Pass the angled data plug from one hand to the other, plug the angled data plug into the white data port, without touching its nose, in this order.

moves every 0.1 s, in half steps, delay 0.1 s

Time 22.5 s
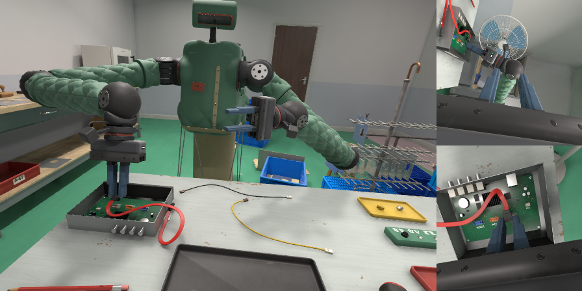C519 R442576361498596473400501508012e342525453 L504533383411500454500400500033e643587477

hold
hold
hold
R501500503
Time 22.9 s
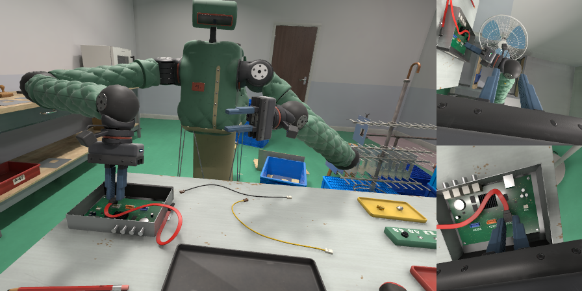C519 R441578361498596473400500508012e342525453 L504533383411500454500400500033e643587477

R501502503499500502500
R500504504
R498504503
R499508502
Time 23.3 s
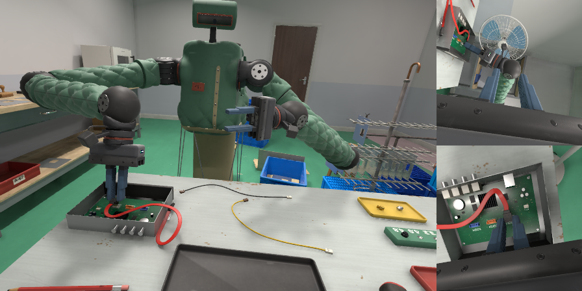C519 R441578361497596472400500508012e342526453 L504533383411500454500400500033e643587477

R499510502
R499512502
R499516502
R499518502
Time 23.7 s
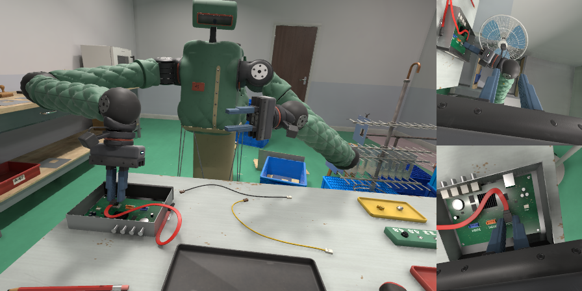C519 R441579361497596472400500508012e342526453 L504532383411500454500400500033e642587477

R499518502
hold
hold
R498508503
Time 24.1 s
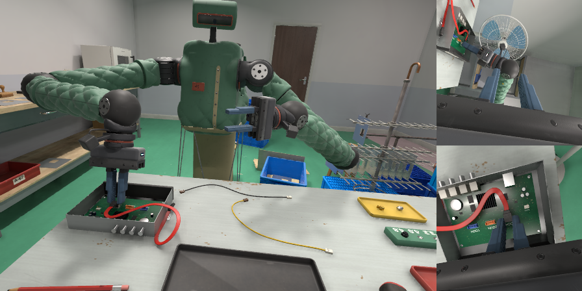C519 R441580361497596472400500508012e342527453 L504533383411500454500400500033e642587477

R498502503
R499498502
R499494502
Re506494494
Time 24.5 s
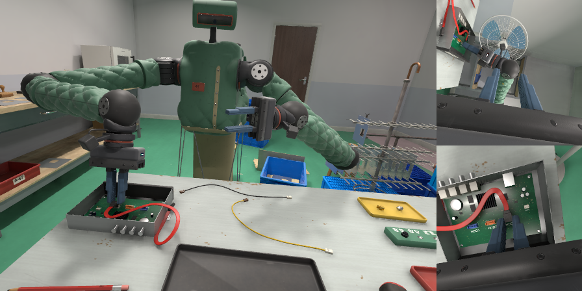C519 R441580361497596472400500508012e342527453 L504533383411500454500400500033e642587477

hold
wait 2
R499496502
R499496502498500499513
hold
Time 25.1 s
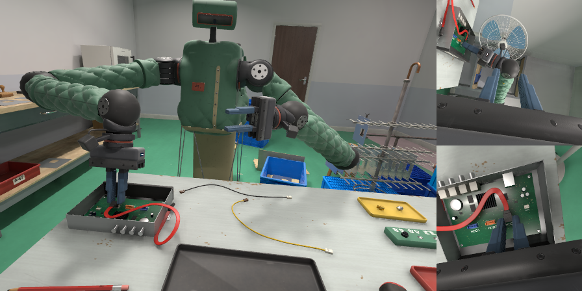C519 R441580361498596473400500508012e342525453 L504533383411500454500400500033e643587477

R498498503500500500500
hold
R501496503
R500476504
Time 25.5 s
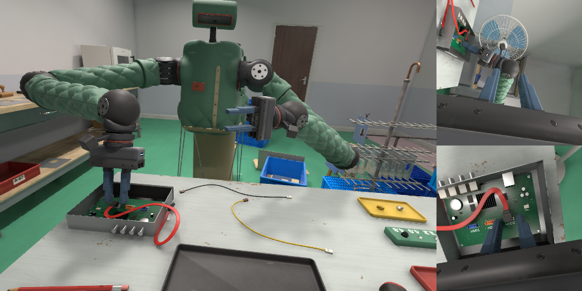C519 R441580361498596473400500508025e342526453 L504533383411500454500400500033e643587477

R499454506
R498434511
R500426514
R499426516
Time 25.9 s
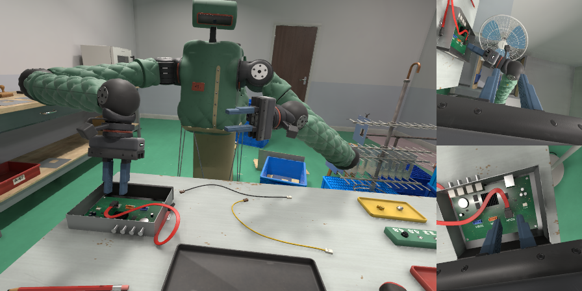C519 R441572362498596472400500508025e341522453 L504533383411500454500400500033e643587477

R500436514
R500448512
R500462512
R497478508
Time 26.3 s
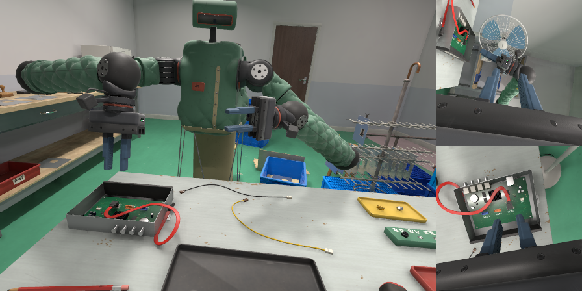C519 R441559365498596472400500508025e340517453 L504533383411500454500400500033e643587477

R498490503
hold
hold
hold
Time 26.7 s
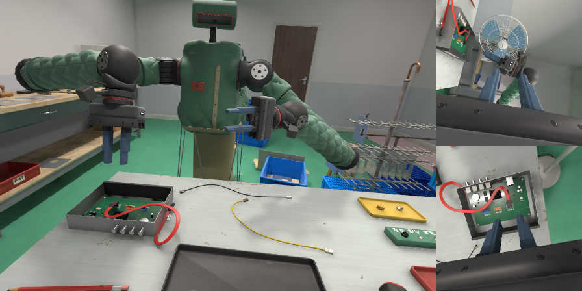C519 R441557365498596473400500508025e340515453 L504533383411500454500400500033e642587477

hold
hold
hold
hold
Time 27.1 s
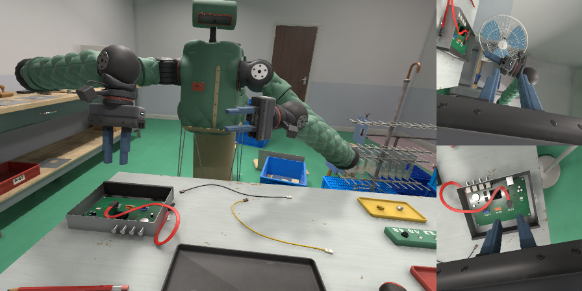C519 R441557365498596473400500508025e340515453 L504533383411500454500400500033e643587477

hold
hold
hold
hold
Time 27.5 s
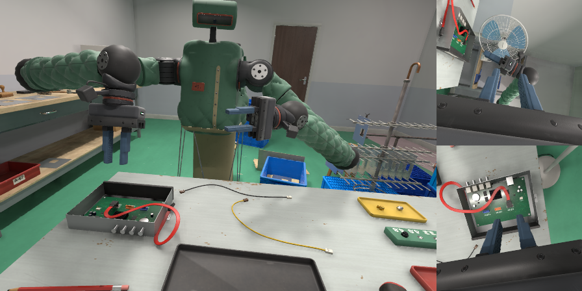C519 R441557365498596473400500508025e340515453 L504533383411500454500400500033e643587477

done
